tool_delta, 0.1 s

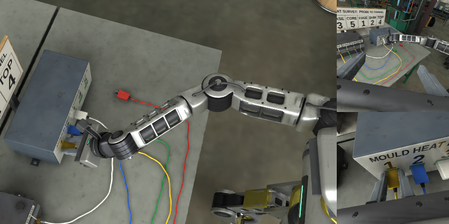R -166 1048 350, -74 65 17, 23 0 97, 24. L 177 735 -94, -45 33 83, 88 -1 48, 110. Camera 1108, 10 91 41, 99 -11 0

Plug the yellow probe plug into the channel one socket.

R500501500500500500515 L500500500
